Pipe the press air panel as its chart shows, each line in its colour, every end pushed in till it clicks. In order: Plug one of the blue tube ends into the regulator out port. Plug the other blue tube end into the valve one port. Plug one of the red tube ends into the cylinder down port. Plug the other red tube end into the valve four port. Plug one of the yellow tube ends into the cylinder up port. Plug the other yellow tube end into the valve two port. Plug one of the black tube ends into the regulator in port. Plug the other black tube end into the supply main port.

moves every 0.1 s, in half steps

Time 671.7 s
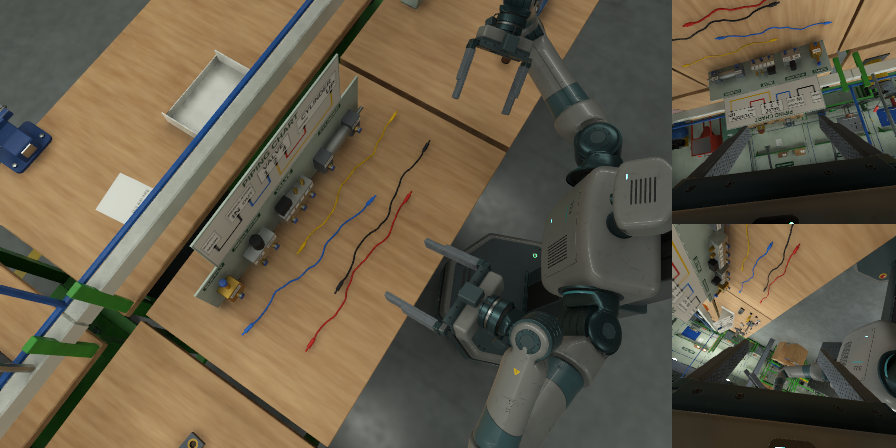C572 R582768410470550419594530484128e632807495 L530742302426543552440493420128e567765201

R502498498 L502498498
R502496498 L502496498
R502490498e498492500 L502490498e498494500
R502480498e498482500 L504480498e498484500
R502468500e498472500 L504468498e498472500
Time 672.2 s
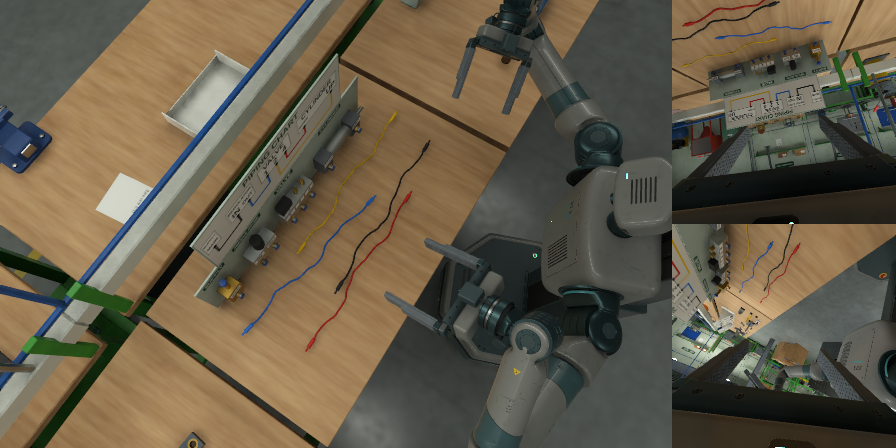C572 R581767410470550419594530484128e631806494 L530740302426543552440493420128e567764201

R504458500e498462500 L504458498e498460500
R504448500e498452500 L502448500e498450500
R502438498e496442498 L502438500e498442502
R502430498e492434498 L502430500e498438504
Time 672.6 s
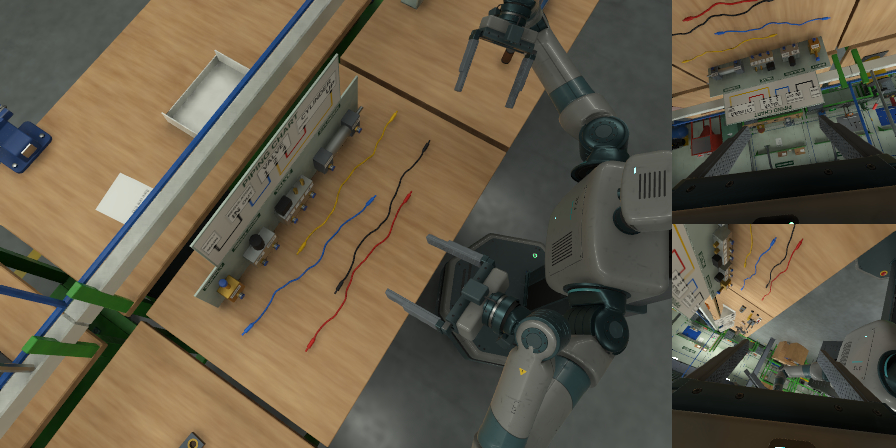C572 R582759410470550419594530484128e631798494 L530733302426543552440493420128e567756201

R502430498e490436498 L504430498e498440506
R502442498e494446498 L502442498e498448504
R502448498e496452498 L502448498e498452502
R502448498e498452498 L502448498e498452500
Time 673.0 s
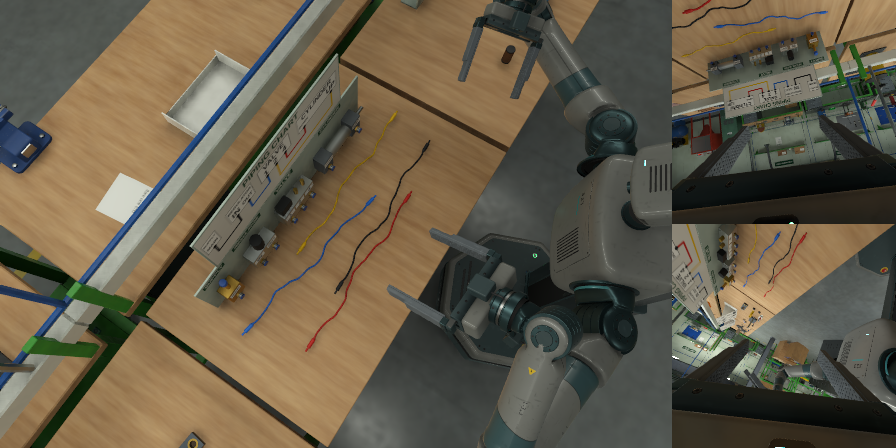C572 R582749410470550419594530484128e631788494 L530723302426543552440493420128e567746202

R502444498e498448500 L502444498e498448500
R504442498e498444500 L504442498e498446500
R504444500e500446500 L504444498e498446500
R504442500e500446500 L504442500e498446500
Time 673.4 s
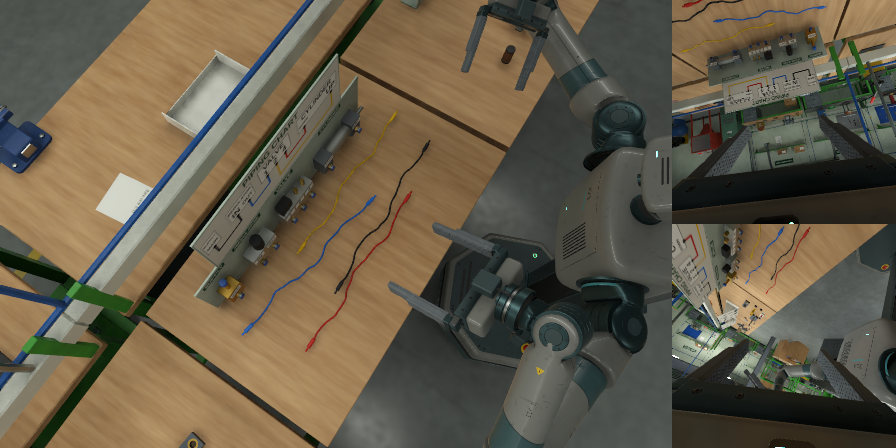C572 R582740410470550419594530484128e631779494 L530713302426543552440493420128e567737202

R502444500e498448500 L502444500e498448500
R502446498e498448500 L502446500e498450500
R502444498e496448498 L502444498e498448502
R502444498e498448498 L502446498e498448500
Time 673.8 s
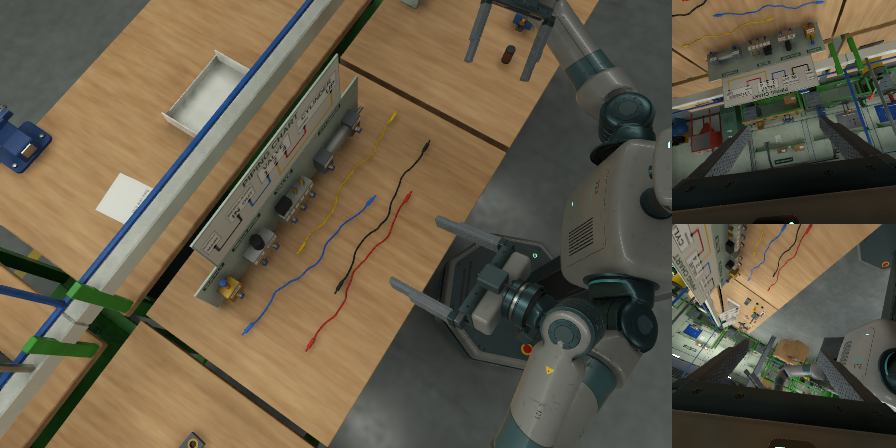C572 R582731410470550419594530484128e631770494 L530705302426543552440493420128e567728202

R502438498e496442498 L504440498e498444500
R502440498e498442500 L504440498e500442500
R504442498e498444500 L504440498e500444500
R504444498e498448500 L502444498e498448502
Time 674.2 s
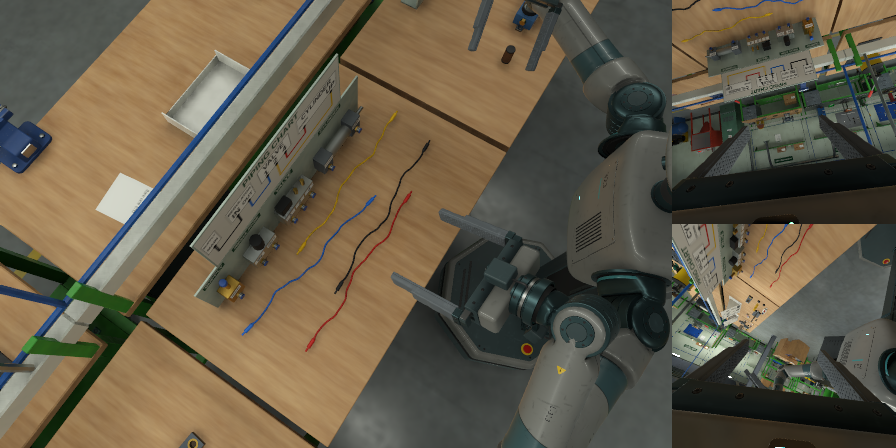C572 R582721410470550419594530484128e631761494 L530695302426543552440493420128e567719202

R504444500e496448498 L502444498e498450502
R502448500e498450498 L502448498e498452500
R502448498e498450498 L502446498e498450500
R502444498e498446498 L504444498e498446500
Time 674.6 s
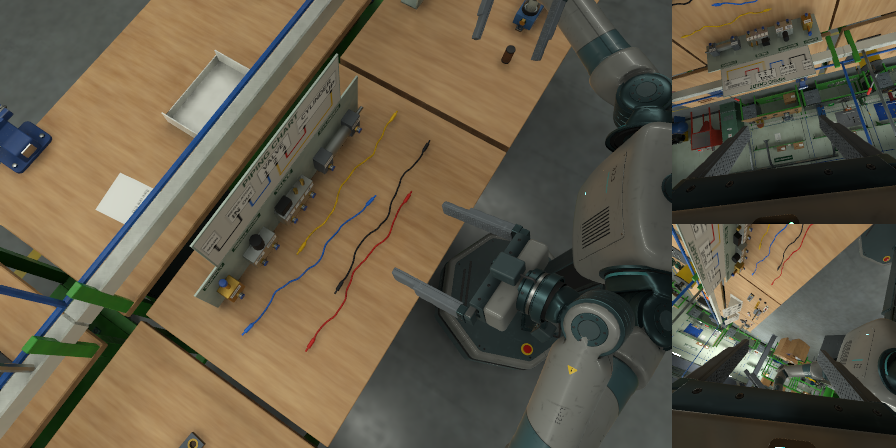C572 R582713410470550419594530484128e631752494 L530686302426543552440493420128e567710202

R504442498e498444500 L504442498e498444500
R502438498e498442500 L504440498e498442500
R502442498e498444500 L504442498e500444500
R502446498e500448500 L502446500e500448500
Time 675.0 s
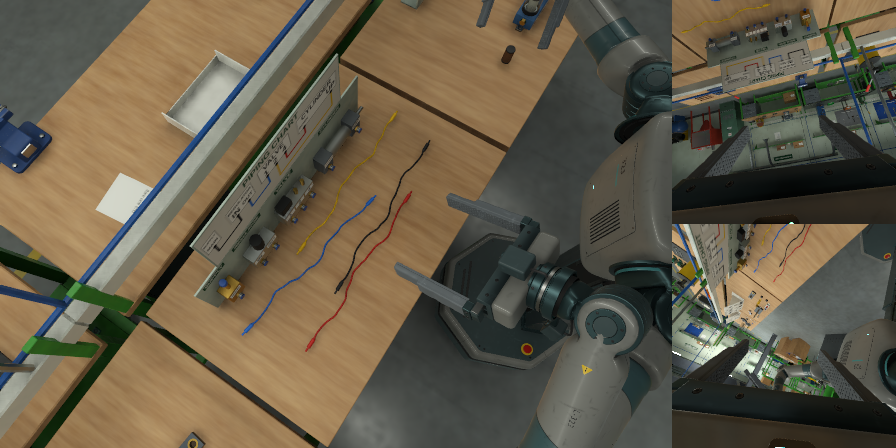C572 R582703410470550419594530484128e631743494 L530677302426543552440493420128e567701202

R502456498e502458500 L502456498e500456498
R504466498e504468500 L502466498e500466498
R504478498e502480500 L504478498e498480498
hold
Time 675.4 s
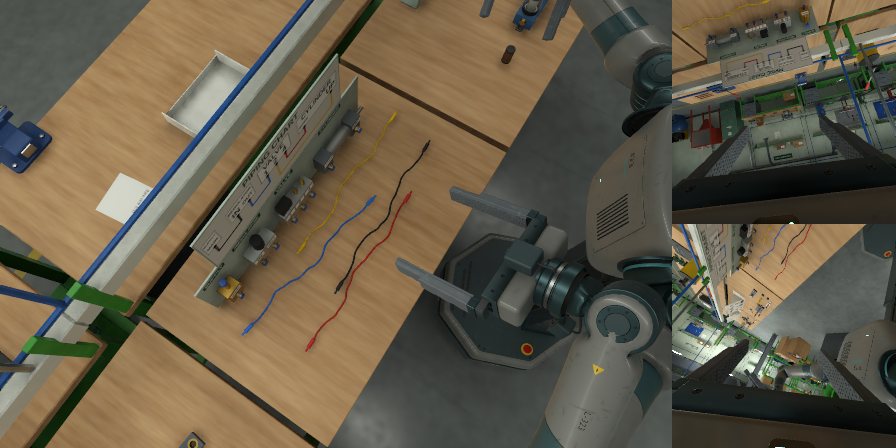C572 R582697410470550419594530484128e632736495 L530671302426543552440493420128e567694201

hold
R502498500
hold
hold
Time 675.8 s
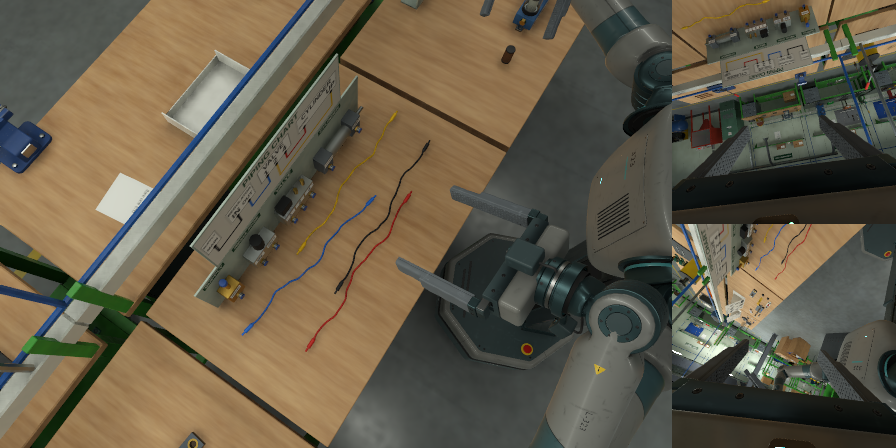C572 R582697410470550419594530484128e632736495 L530671302426543552440493420128e567694201

hold
hold
L502498498 B502505498
B506514495
B511525491
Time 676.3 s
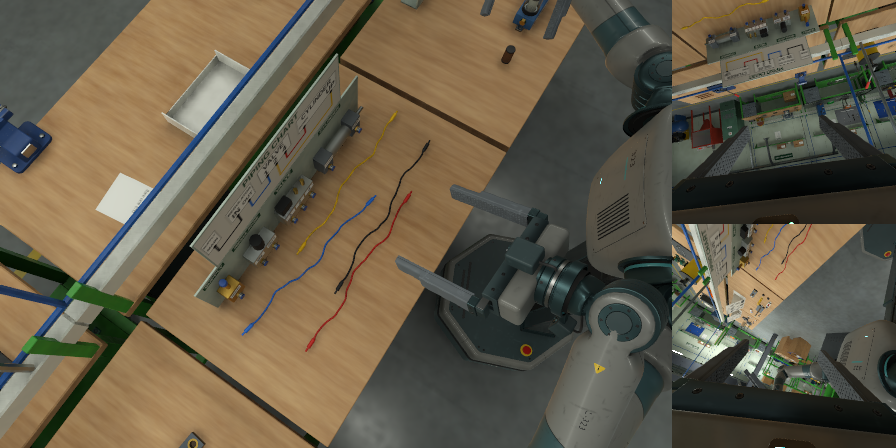C572 R582697410470550419594531484128e631736493 L529670302426543552439493421128e565694200

B516536488
B521546484
R496496486 B525553481
B527558479
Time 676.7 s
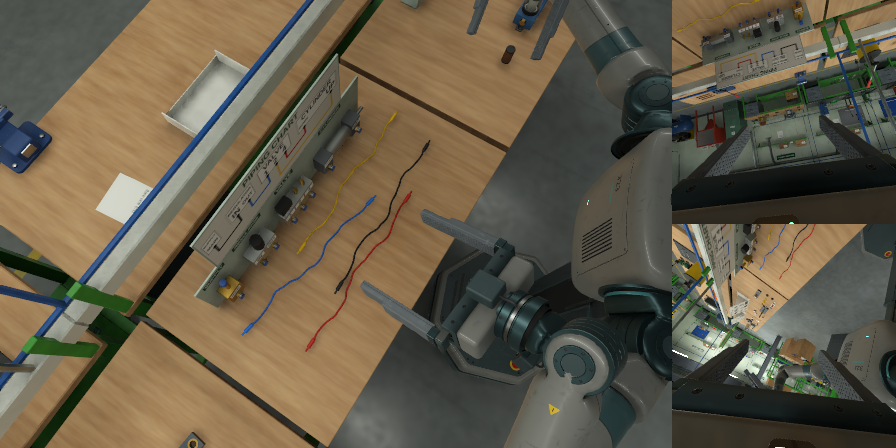C572 R573697396466550420593530480128e626736479 L516671291429543555436493423128e549695189

B528562479
B529564478
B529563478
B528560478
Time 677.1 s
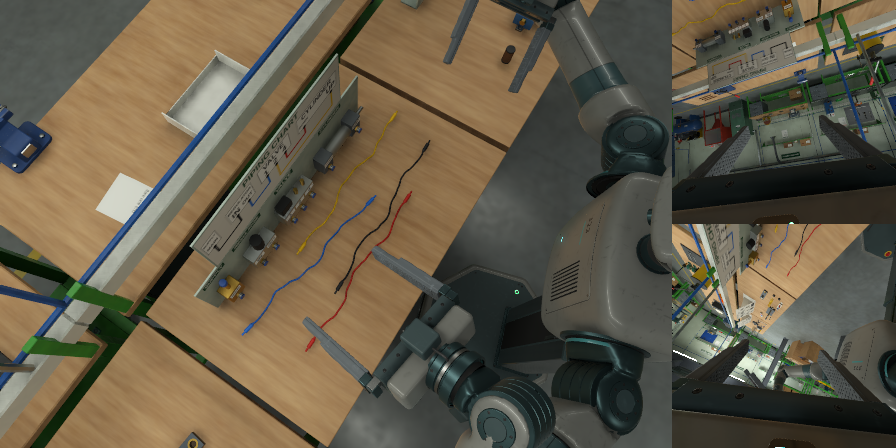C572 R560697380461550423592530474128e620736459 L497671278432543560431493428128e523694174

B525555480
B522548483
B518540486
B514531489
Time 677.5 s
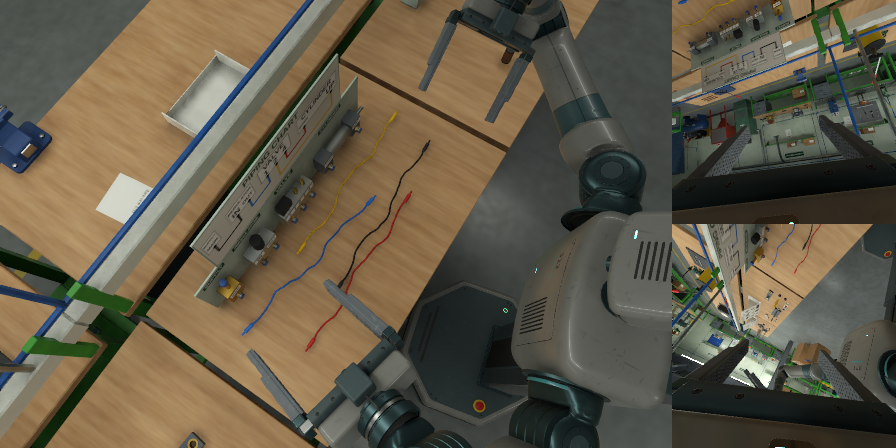C572 R549697366458551425590530470128e613736443 L480671267436543563428494431128e502694164

B509520493
hold
hold
hold
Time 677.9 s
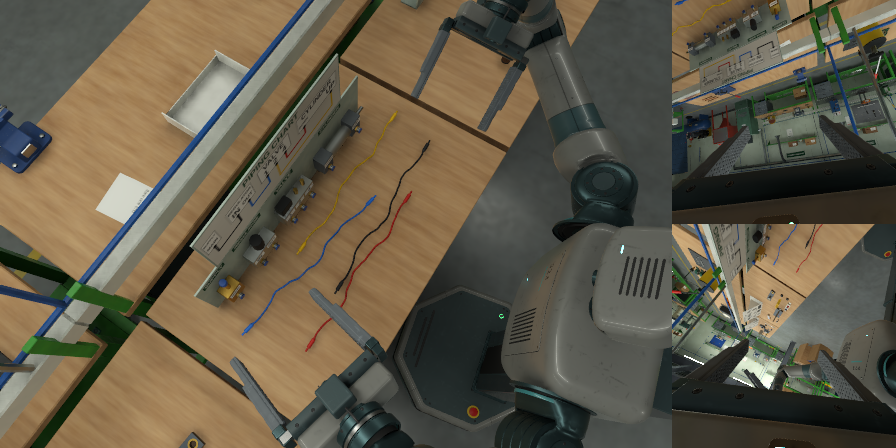C572 R546697363457550425590530468128e611736439 L477671266436543564427493432128e497694162

hold
hold
hold
hold
